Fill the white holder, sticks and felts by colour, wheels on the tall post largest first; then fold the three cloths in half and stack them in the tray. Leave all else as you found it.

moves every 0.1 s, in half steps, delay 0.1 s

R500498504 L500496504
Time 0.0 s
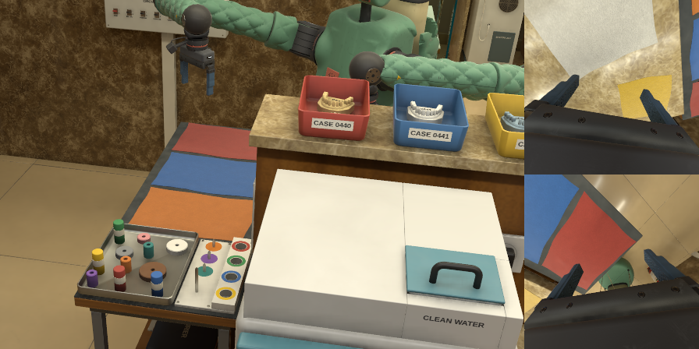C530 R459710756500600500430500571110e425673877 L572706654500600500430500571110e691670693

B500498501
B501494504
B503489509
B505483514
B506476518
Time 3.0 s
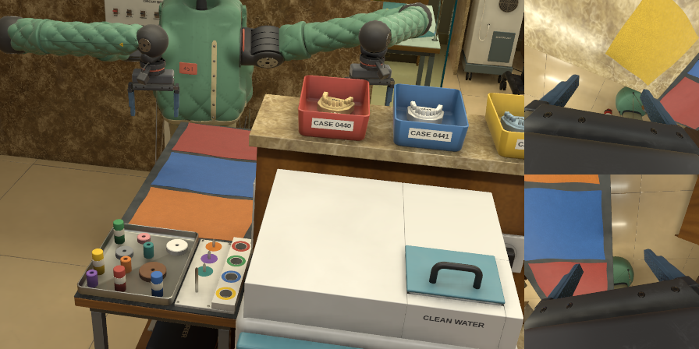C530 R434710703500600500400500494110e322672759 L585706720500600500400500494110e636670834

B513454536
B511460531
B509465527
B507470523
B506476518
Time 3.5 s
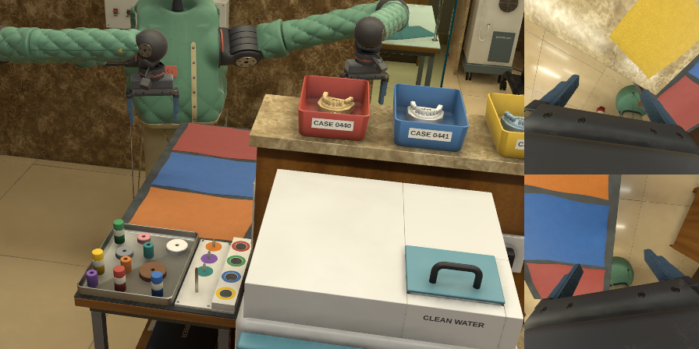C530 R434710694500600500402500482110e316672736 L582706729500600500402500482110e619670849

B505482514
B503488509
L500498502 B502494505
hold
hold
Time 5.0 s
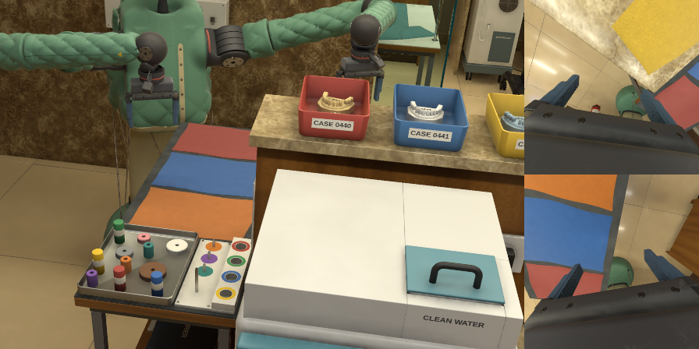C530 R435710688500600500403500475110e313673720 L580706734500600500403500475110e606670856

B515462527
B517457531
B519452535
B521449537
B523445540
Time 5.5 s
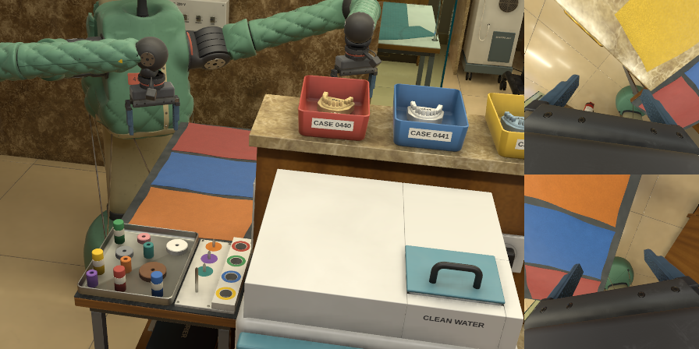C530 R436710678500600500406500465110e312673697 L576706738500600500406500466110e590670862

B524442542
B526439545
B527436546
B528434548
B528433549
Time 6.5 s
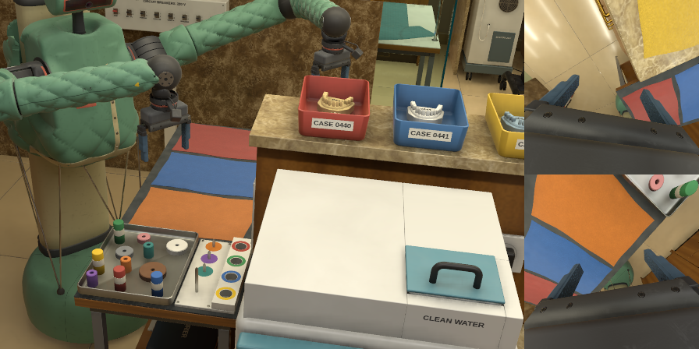C530 R449710644500600500424500435110e325673622 L559706749500600500424500435110e531670870

B530430552
B529431551
B529432550
B528435547
B527436547
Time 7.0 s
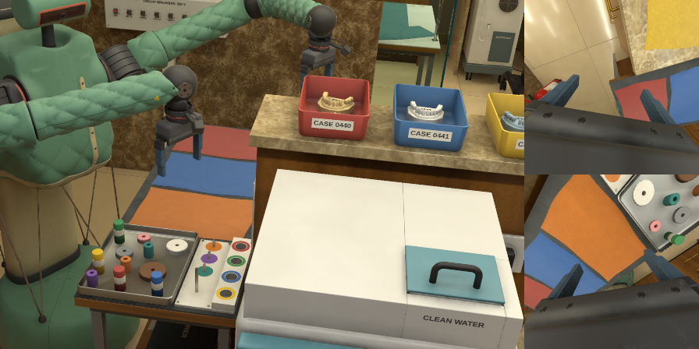C530 R461710629500600500437500422110e343673585 L549706752500600500437500422110e499670867

B525439545
B524442543
B523446539
B521449536
L498498500 B519454533
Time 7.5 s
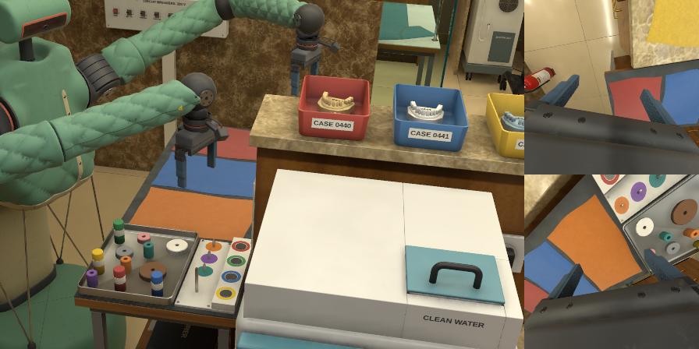C530 R471710619500600500449500414110e363672555 L541706754500600500449500414110e473670859

B517459530
B515463527
B512467524
B510473520
B509478516
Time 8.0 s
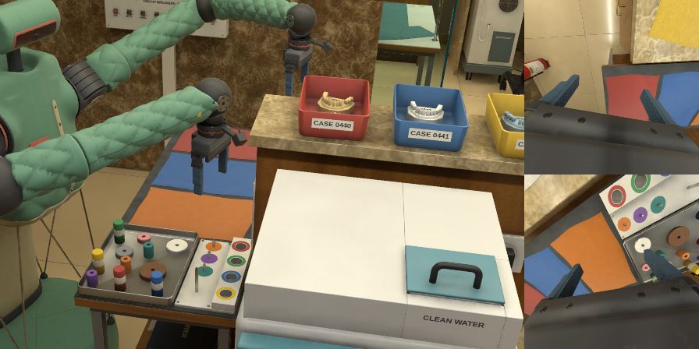C530 R480710612500600500459500409110e379672538 L535706754500600500459500409110e456670851

B507484511
B504490508
B502495504
hold
hold
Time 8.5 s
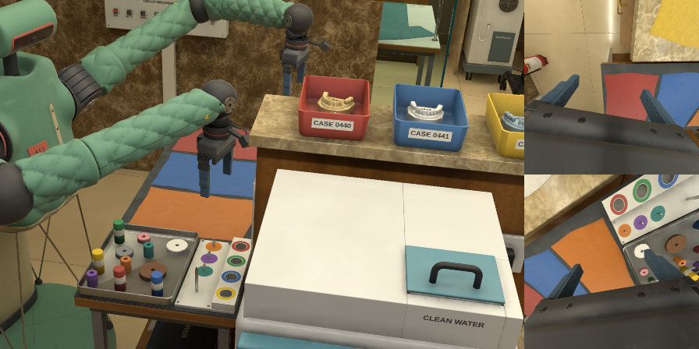C530 R483710610500600500462500407110e385672532 L533706754500600500462500408110e450670848

hold
hold
R493500490500500498494
R487500481500498498487
R480502467498496496500
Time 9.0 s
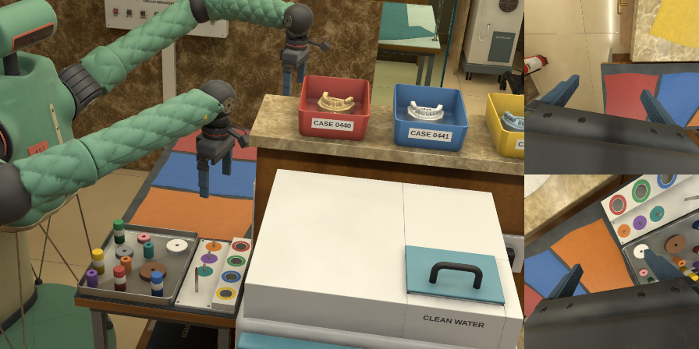C530 R483710610500600500462500407110e385673531 L534706754500600500462500408110e451670848

R475504453498494494482
R467508440498492494500
R462510428498490492494e444522465
R460510426498490492500
R462508430496492492500
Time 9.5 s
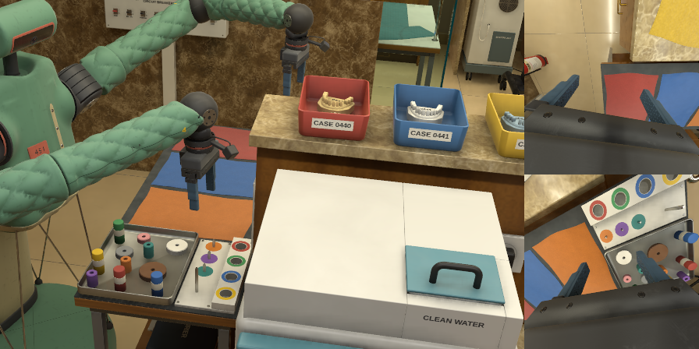C530 R475713595506600498469500405085e372677523 L533706753500600500462500408110e451670848

R467508438496492494500
R471506444498494494500
R478504459500496496500
R483502473500496496500
Re496498500
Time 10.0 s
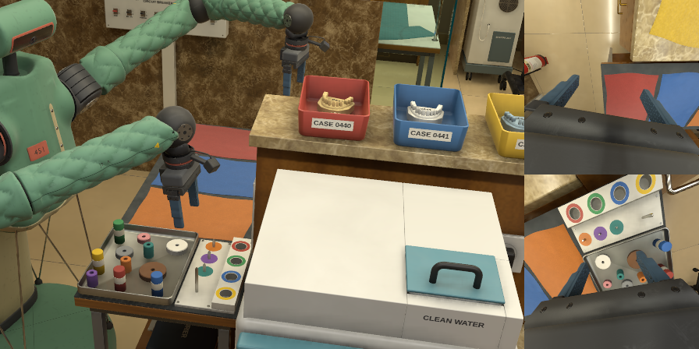C530 R468715581511599497474501403085e358682516 L533706754500600500462500408110e451670848

R496500496
hold
hold
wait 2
R496496498
R494494498
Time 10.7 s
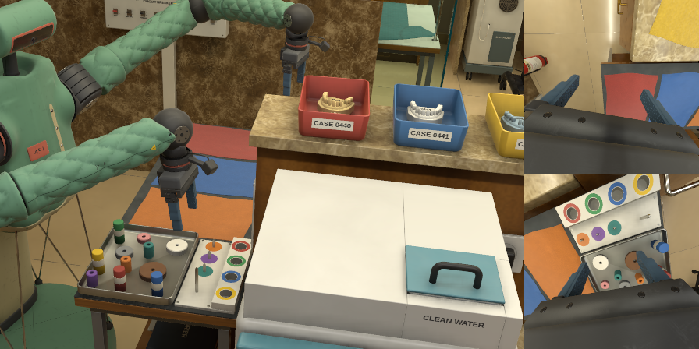C530 R468715580512599497475501403085e355682515 L533706754500600500462500408110e451670848

hold
hold
hold
R494500492498500500492
R491504483498498498483
R484512469
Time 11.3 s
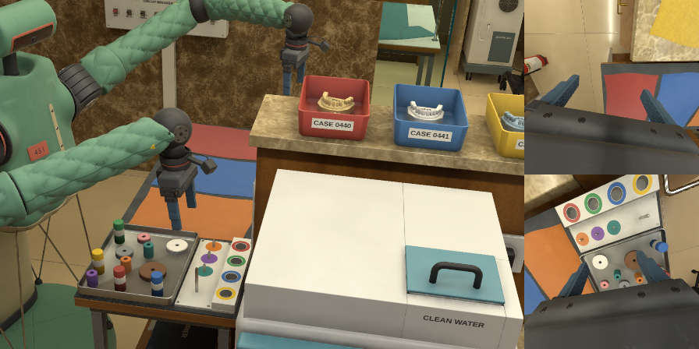C530 R467715579512599497475500403085e355682515 L533706754500600500462500408110e451670848

R478518457500496496490
R473524442500494496500
R472528436498492494492
R470530432498492494500
R470528432498494494500e445528485
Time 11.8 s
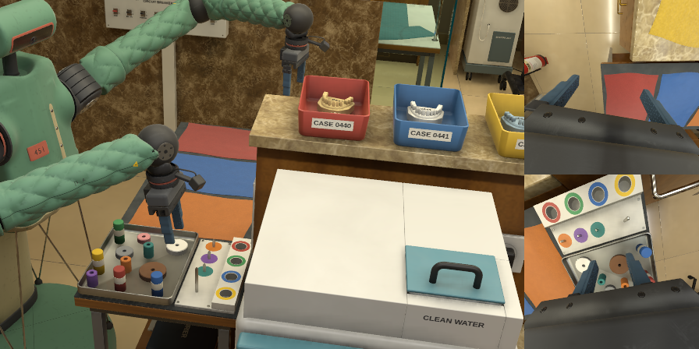C530 R462721568516599497479500402050e344688511 L533706753500600500462500408110e451670848

R473524438498494494500e451520489
R477520451498494496500
R482516465
R489508477500498498500
R495502490
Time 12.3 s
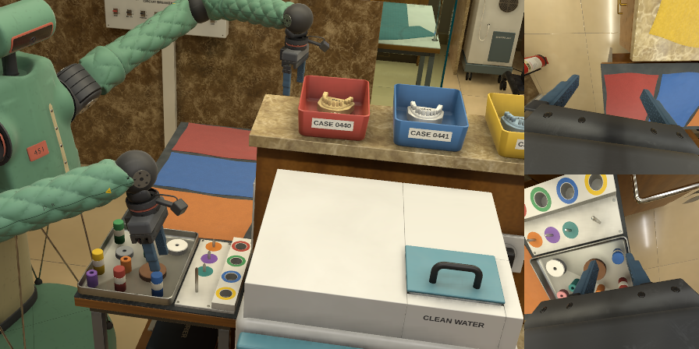C530 R457727554520598497484500401050e330694508 L533706754500600500462500408110e451670848

hold
hold
hold
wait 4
R498502500
R498510500
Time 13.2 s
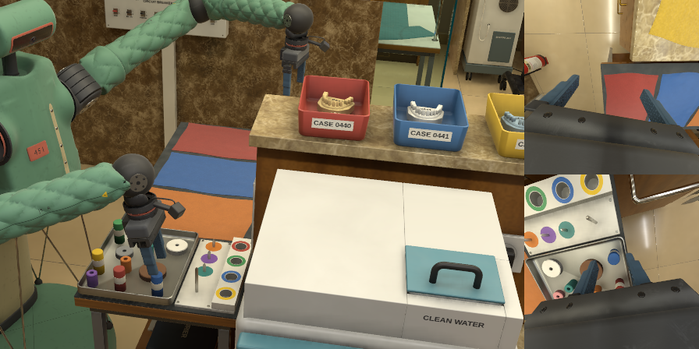C530 R456728552520598497485500401050e328695508 L533706753500600500462500408110e451670848

R496520498
R496526498
R496530498
R498532498
R498530498
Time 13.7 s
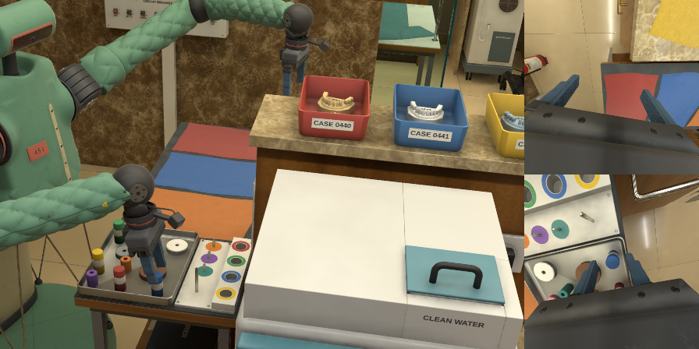C530 R456734552520598497485500401050e328697507 L533706753500600500462500408110e451670848

R498524500
R498516502
R498508502
R498502500
hold
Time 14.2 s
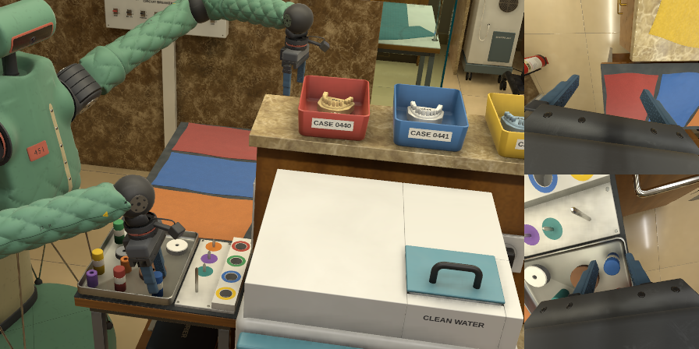C530 R456740552520598497485500401050e327699507 L533706753500600500462500408110e451670848

R498498500
hold
R498498500500500500497
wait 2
R498496500500500500497
R498496500500500500497
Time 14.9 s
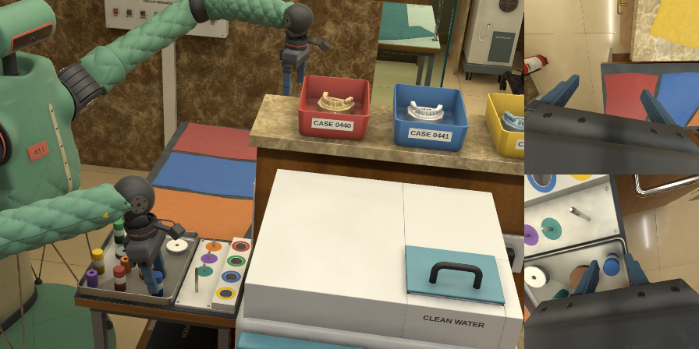C530 R456740551520598497485500401047e327699507 L533706753500600500462500408110e451670848

R498498500500500500497
R498498502500500500497
R498498502500500500497
R498496500500500500497
R498496500500500500497
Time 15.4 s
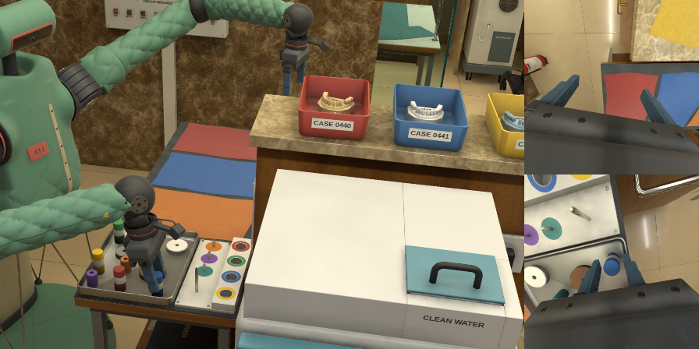C530 R456740552520598497485500401040e327699507 L533706753500600500462500408110e451670848

R498498500500500498497
R498498500500500498497
R496498500500500500497
R498496500500500500497
R498498500500500500497
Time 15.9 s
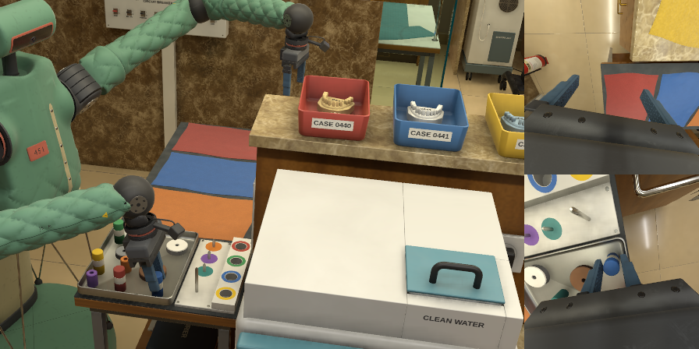C530 R456740552521598497485500401032e327699507 L533706753500600500462500408110e451670848

R498498500500500500497
R498498500500500500497
R498496500500500500497
R498496500500500500497
R498498500500500500497
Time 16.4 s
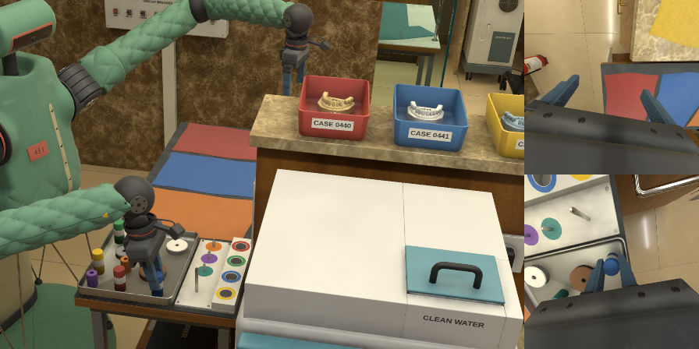C530 R456740551520598497485500401025e327699507 L533706753500600500462500408110e451670848

hold
R498498502500500500497
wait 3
R498490500e506492500
R498482500
R498468500
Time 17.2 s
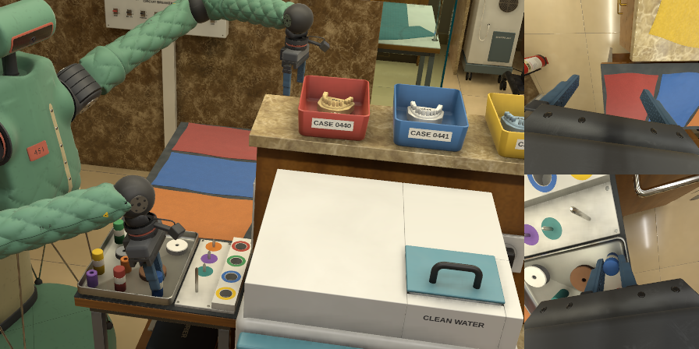C530 R456740552520598497485500401024e327699507 L533706753500600500462500408110e451670848

R498460500
R504446502
R510436507
R519436513
R529442516e549470511
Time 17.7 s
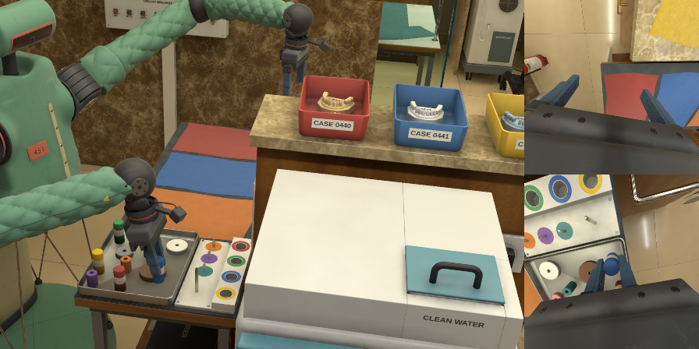C530 R456730552520598497485500401024e330695508 L533706753500600500462500408110e451670848

R545452521
R557468525
R569484528
R571496528
R571504526
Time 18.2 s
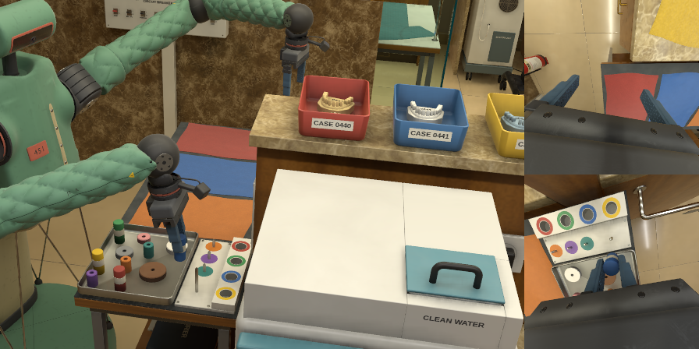C530 R470719558520598497485500401024e344689511 L533706754500600500462500408110e451670848

R567508522e575494522
R563514516e567494522
R561520511
R550528507
R540530504
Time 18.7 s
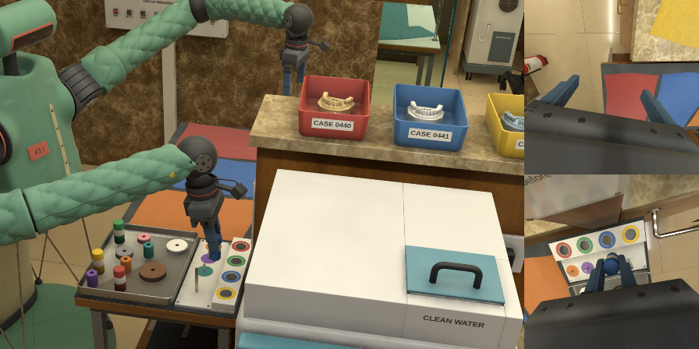C530 R488722563520598497485500401024e361687516 L533706754500600500462500408110e451670848

R528532502
R516530499
R506522498
R500514500
hold
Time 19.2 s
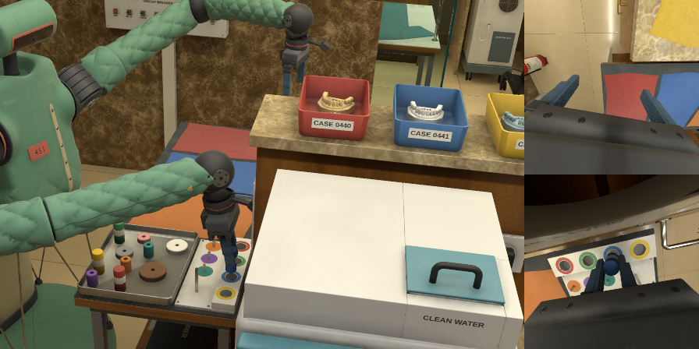C530 R495730563520598497485500401024e367690518 L533706754500600500462500408110e450670848

hold
hold
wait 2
R496496496
hold
hold
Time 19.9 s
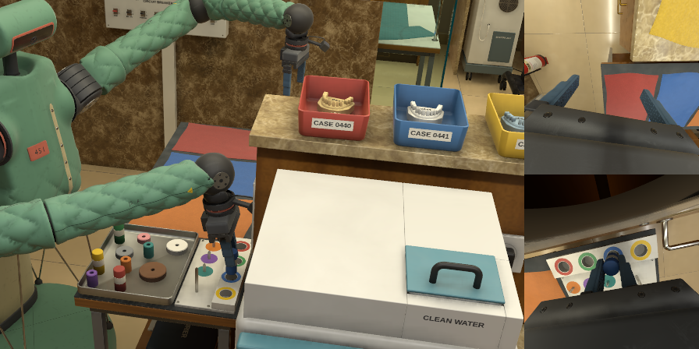C530 R495731564520598497485500401024e367691517 L533706754500600500462500408110e451670848

R498498500
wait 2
R496500500
R496502500
R498506500
R498510500
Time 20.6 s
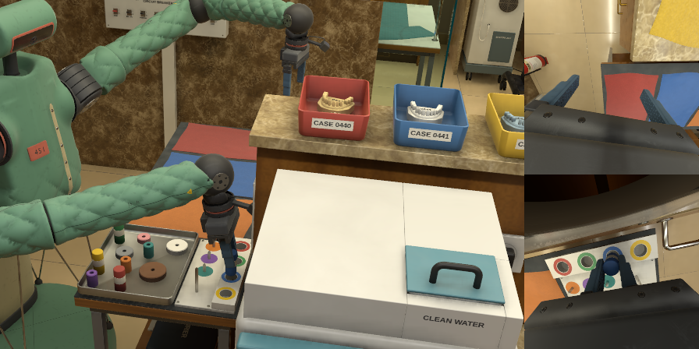C530 R495732563520598497485500401024e367691517 L533706754500600500462500408110e451670848

R498512500
R496514498
R496514498e508504502
R496514500
R498512500
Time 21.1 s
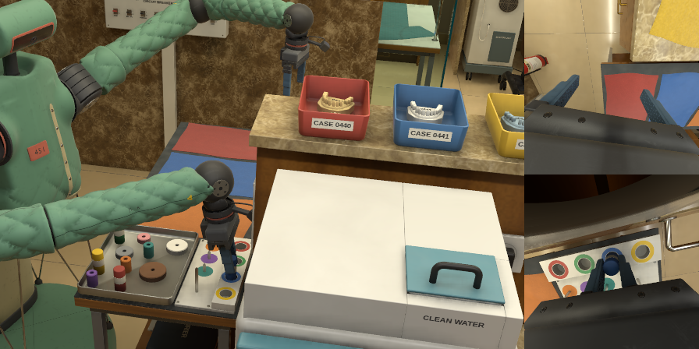C530 R495736563520598497485500401024e367692517 L533706754500600500462500408110e451670848

R498512500
R498508498
hold
R496500500
R496498500
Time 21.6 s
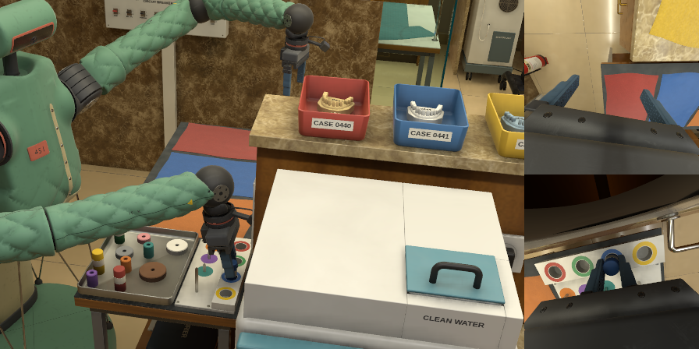C530 R495739563520598497485500401024e367693517 L533706754500600500462500408110e451670848

hold
hold
R498498500500500500522
hold
hold
hold
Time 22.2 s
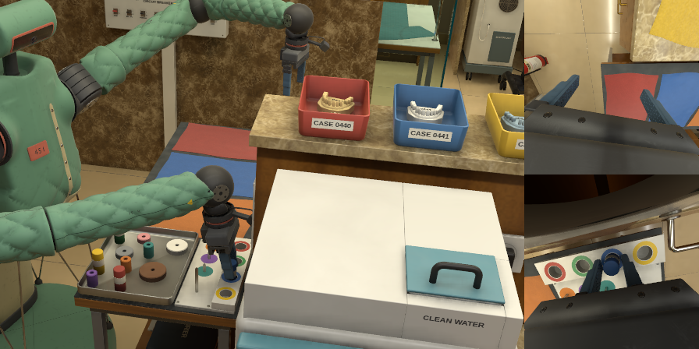C530 R495739564520598497485500401045e367693517 L533706754500600500462500408110e451670848

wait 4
R496490498
R496482498
R494470500500500498500
R490460501
R480450499
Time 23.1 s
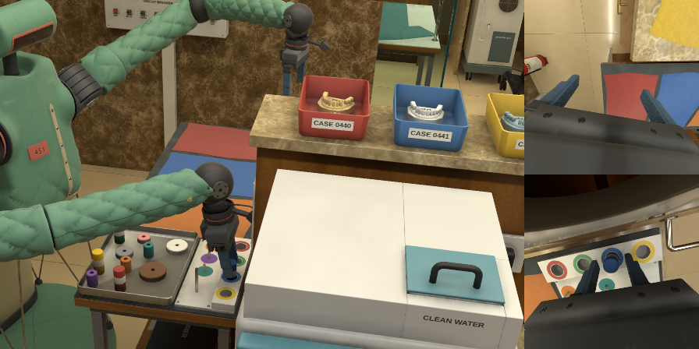C530 R495736563520598497485500401046e366692517 L533706754500600500462500408110e451670848

R468446498e484482497
R450454495
R434466494
R420480490
R415492485
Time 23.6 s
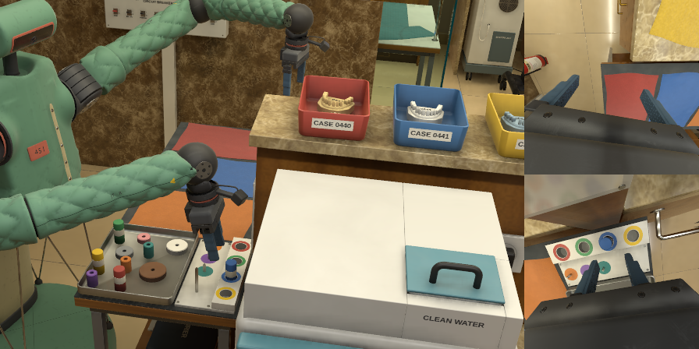C530 R487726563521598496485500401046e358689515 L533706754500600500462500408110e451670848

R411498483e429510480
R409500485e427510482
R409500487e427514484
R409500487e427518486
R411500485e425518488
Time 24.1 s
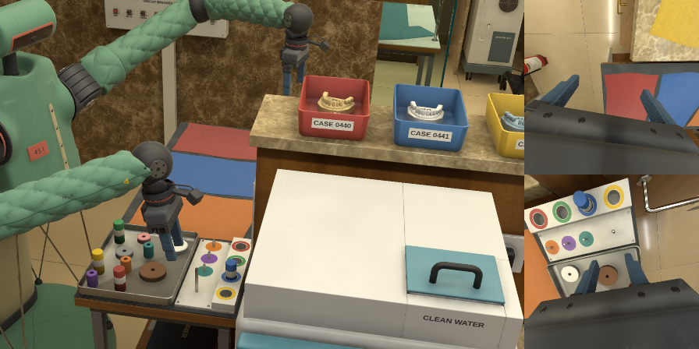C530 R462724559521598496485500401046e337691509 L533706754500600500462500408110e451670848

R411502485
R417508487
R428514490
R444526491
R460536494
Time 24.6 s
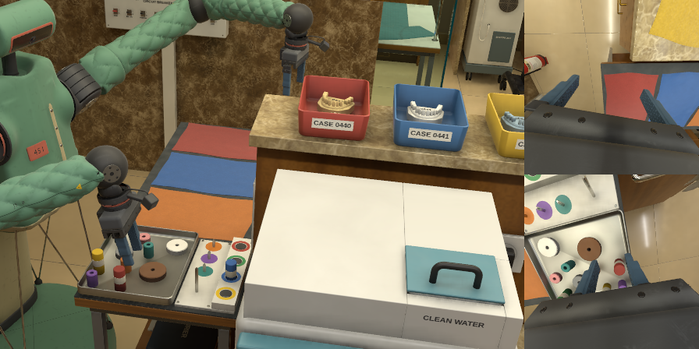C530 R441726556521598496485500401046e316697507 L533706753500600500462500408110e451670848

R474542497
R486538499
R492532500
R496528502
R498518502
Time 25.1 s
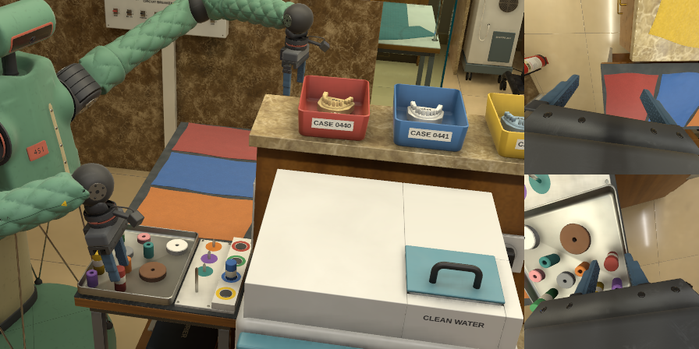C530 R435737555521598497485500401046e309702507 L533706753500600500462500408110e451670848

R498512500
hold
R498500500
hold
hold
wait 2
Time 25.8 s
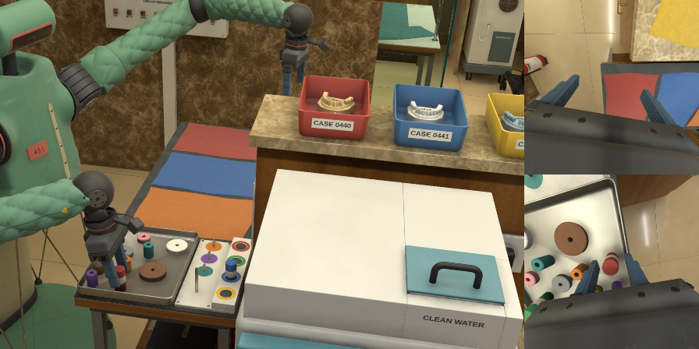C530 R434740555521598497485500401046e308703507 L533706753500600500462500408110e451670848

R500498502
hold
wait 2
R498496500500500500497
hold
hold
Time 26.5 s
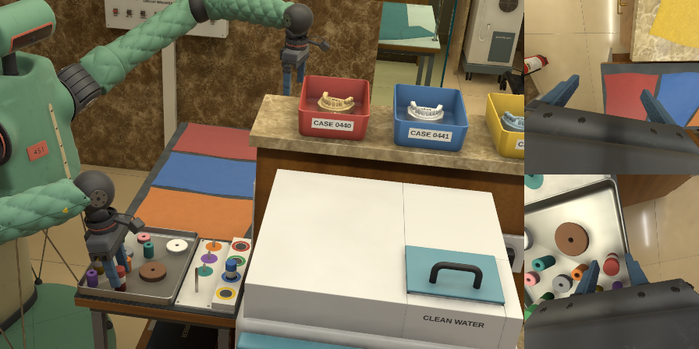C530 R435740555521598497485500401046e309703507 L533706753500600500462500408110e451670848

R498498502500500500497
hold
R498498500500500498497
hold
R496498500500500500497
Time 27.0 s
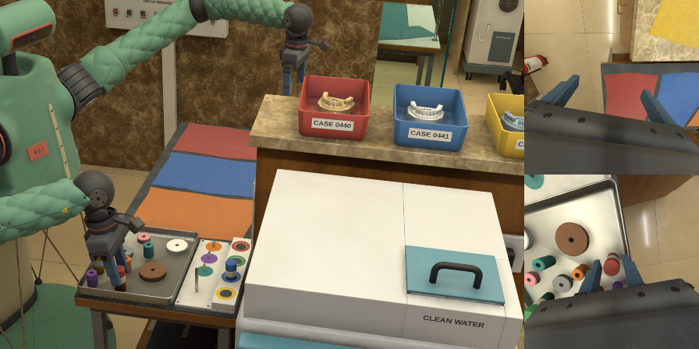C530 R435740555521598497485500401037e309703507 L533706753500600500462500408110e451670848

hold
R498498500500500500497
hold
R498496500500500500497
hold
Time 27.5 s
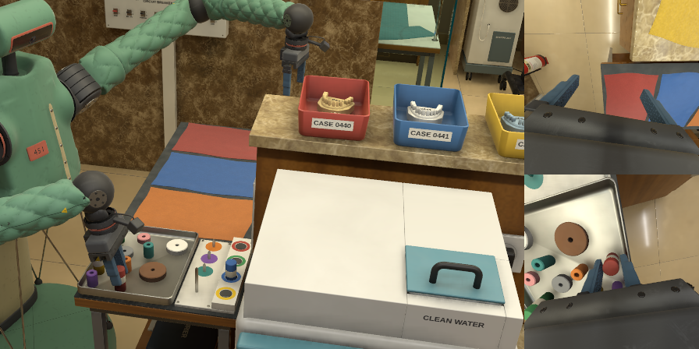C530 R435740555521598497485500401031e308703507 L533706753500600500462500408110e451670848

R498498502500500500497
Re508492500
R498498500500500500497
hold
R500498500500500500497
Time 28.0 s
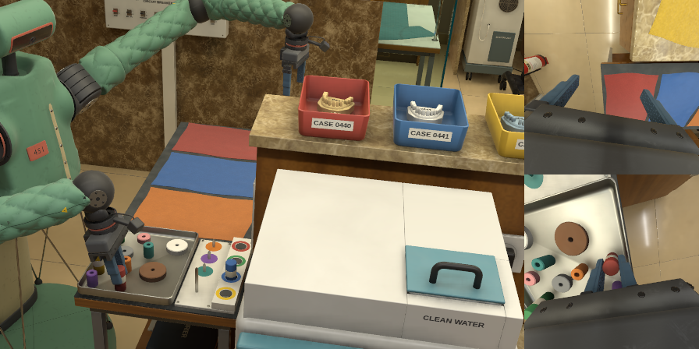C530 R435740555521598497485500401024e308702507 L533706753500600500462500408110e451670848

hold
hold
hold
R496490502
R498482502
R500468502
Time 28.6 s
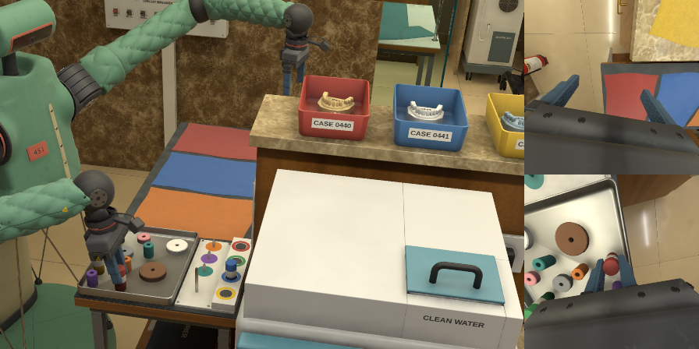C530 R435739555521598497485500401024e308702507 L533706753500600500462500408110e451670848

R504458502
R513450511
R527446520
R542454528
R558464537
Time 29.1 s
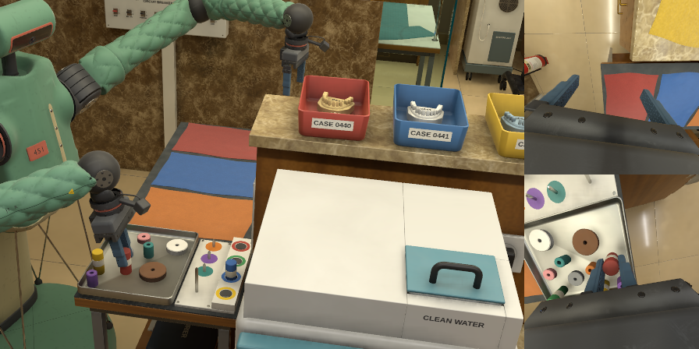C530 R439728558521598497485500401024e314698507 L533706753500600500462500408110e451670848

R570478544e594472507
R576488544e598472511
R574496544e597476515
R576496546e597482517
R576498544e597484521
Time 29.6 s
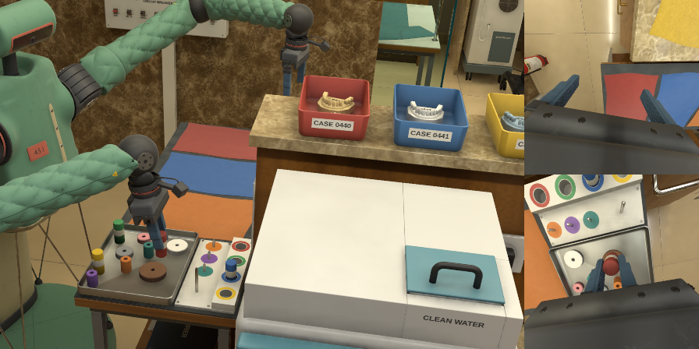C530 R458725569520598497485500401024e335691509 L534706753500600500462500408110e451670848

R578498546e601486526
R578498546e597488527
R576498544e593492529
R576498544e592492533
R574496544e588492535
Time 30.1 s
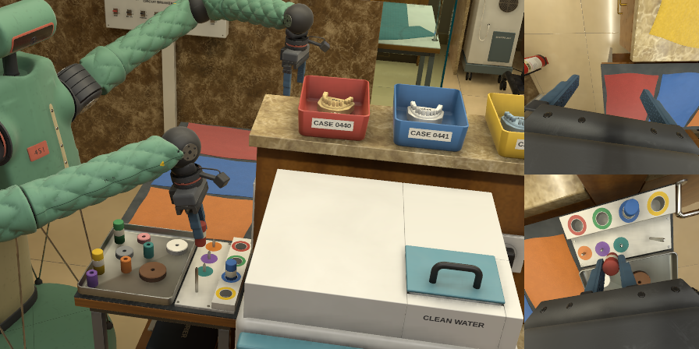C530 R476725580520598497485500401024e359687515 L534706754500600500462500408110e451670848

R570500542e584494537
R566506542e582498539
R554512535
R542518528
R527520516
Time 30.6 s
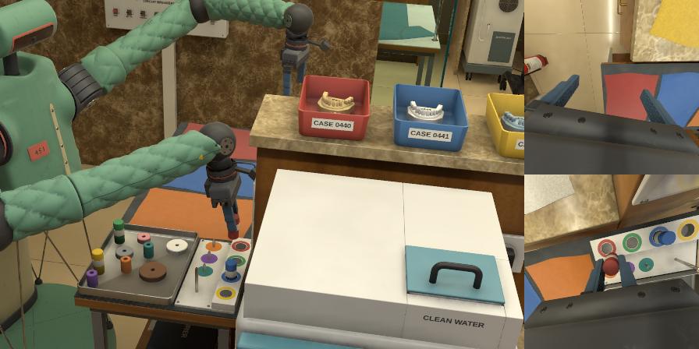C530 R496727591520598497485500401024e378685524 L534706754500600500462500408110e451670848

R514520507
R504514500
R500510500
hold
hold
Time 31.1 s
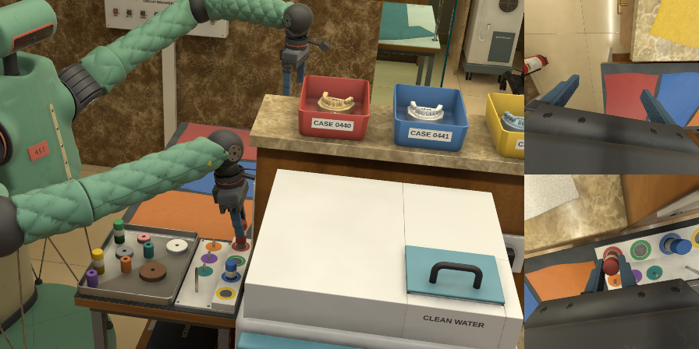C530 R499732593521598497485500401024e382687525 L533706754500600500462500408110e451670848

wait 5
R496498498
hold
hold
hold
R498498498
R498500498
R498506500
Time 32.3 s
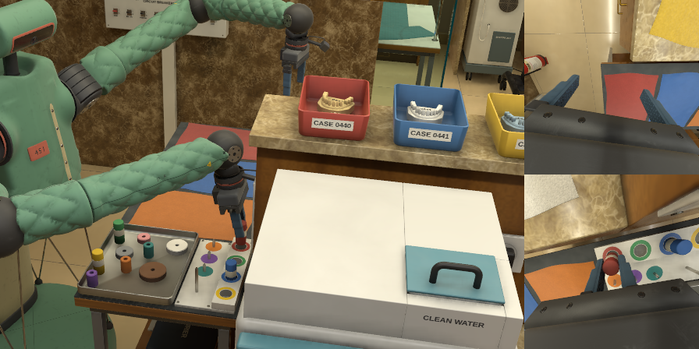C530 R499732593521598497485500401024e382687525 L533706754500600500462500408110e451670848

R498510500
R498512500
R498512498
R496512498
R496512500
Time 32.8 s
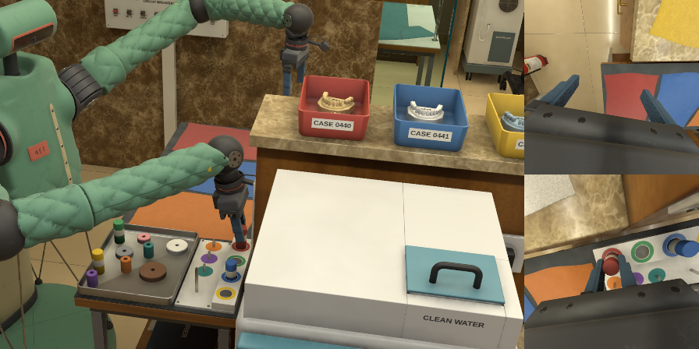C530 R499736593521598497485500401024e382689525 L533706754500600500462500408110e451670848

R498510500
R498510500e510504505
R498506498
R496502498
R496500500
